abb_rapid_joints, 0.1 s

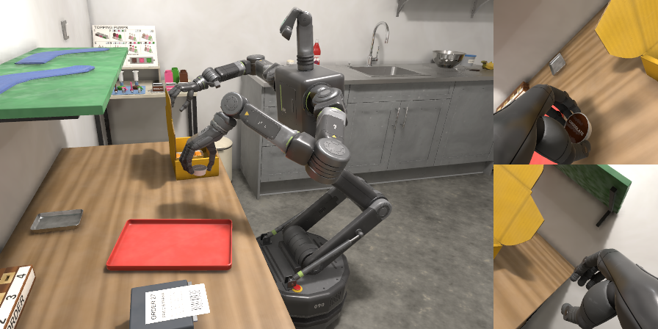R joints 57 94 -54 124 55 -19 37, 496 -334 153, 50 18 -85, 80 28 53, 36, tips 15 21 124, 21 72 125, 4 73 125, -13 73 121, -28 75 109. L joints 71 62 -50 118 60 -82 40, 504 272 126, 3 3 -100, -99 13 -2, 42, tips 15 -19 124, 21 -76 125, 4 -77 125, -12 -71 122, -28 -73 109. Torso joints 206. Base. Camera 668 1261 595, -28 -87 -42, -96 29 2
T_ROB_R: MoveAbsJ [56.9,93.6,-54.3,123.9,54.6,-19.3,37.3], vmax, fine, tool0;
T_ROB_R: g_MoveTo 36.4;
T_ROB_R: Set_thumb [15.3,21.1,124.0];
T_ROB_R: Set_index [20.9,72.3,125.0];
T_ROB_R: Set_middle [3.7,72.9,124.9];
T_ROB_R: Set_ring [-12.9,73.4,121.3];
T_ROB_R: Set_little [-27.7,75.3,109.3];
T_ROB_L: MoveAbsJ [70.8,61.9,-49.5,118.2,59.8,-82.3,39.9], vmax, fine, tool0;
T_ROB_L: g_MoveTo 42.4;
T_ROB_L: Set_thumb [15.2,-19.0,124.0];
T_ROB_L: Set_index [21.2,-75.9,125.3];
T_ROB_L: Set_middle [3.6,-76.8,125.1];
T_ROB_L: Set_ring [-12.4,-70.9,121.9];
T_ROB_L: Set_little [-27.6,-73.2,109.5];
Set_torso [206.0];
Set_base [0.0,0.0,0.0];

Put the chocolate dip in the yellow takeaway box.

T_ROB_R: MoveAbsJ [57.0,93.6,-54.3,124.0,54.6,-19.3,37.2], vmax, fine, tool0;
T_ROB_R: g_MoveTo 36.5;
T_ROB_R: Set_thumb [15.2,20.2,123.9];
T_ROB_R: Set_index [21.0,72.9,125.0];
T_ROB_R: Set_middle [3.7,73.1,125.0];
T_ROB_R: Set_ring [-12.9,73.6,121.3];
T_ROB_R: Set_little [-27.2,75.2,109.2];
T_ROB_L: MoveAbsJ [71.2,59.0,-49.3,121.2,67.6,-79.3,27.5], vmax, fine, tool0;
T_ROB_L: g_MoveTo 27.4;
T_ROB_L: Set_thumb [15.9,-23.7,123.7];
T_ROB_L: Set_index [21.1,-71.8,124.5];
T_ROB_L: Set_middle [3.6,-75.3,124.4];
T_ROB_L: Set_ring [-12.5,-71.6,121.9];
T_ROB_L: Set_little [-27.6,-73.6,109.5];
